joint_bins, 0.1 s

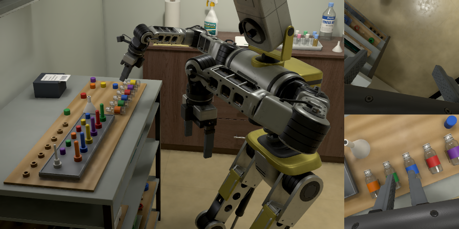R joints 109 97 -96 117 -108 89 58, 373 -500 1001, 32 -28 -90, -65 -76 0, 22. L joints 110 49 -86 116 110 -101 70, 362 178 1060, 0 0 -100, 0 100 0, 110. Torso joints 381. Base. Camera 781 1016 1607, -34 -83 -45, -93 38 1

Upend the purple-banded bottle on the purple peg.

128 128 128 128 128 128 128 52 128 128 128 128 128 128 128 255 128 128 128 119
